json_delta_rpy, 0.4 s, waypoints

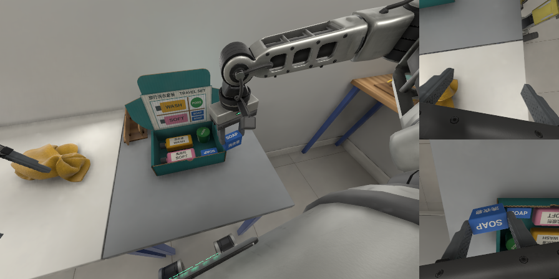R 357 -203 935, -1 -7 -100, -6 100 -7, 56. L 339 267 981, 0 -21 -98, -87 49 -10, 110. Base. Head -23 50. Camera 111 -30 1274, 59 -25 -77, -38 -92 0

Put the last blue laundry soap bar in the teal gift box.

{"right": {"position": {"x": 53.4, "y": 51.8, "z": -3.7}, "rotation": {"roll": 0.8, "pitch": -1.0, "yaw": -11.2}, "grip": 0.48}, "left": {"position": {"x": 0.1, "y": 0.1, "z": 0.0}}}
